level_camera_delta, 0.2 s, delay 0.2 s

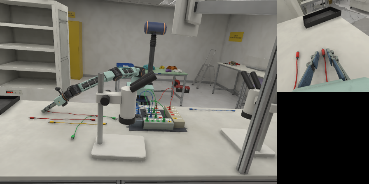R -646 583 1213, -80 60 1, 0 -1 100, 33. Base. Camera 606, 2 31 95, 100 -8 0

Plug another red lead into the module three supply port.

R499504500500500500467 B500500500
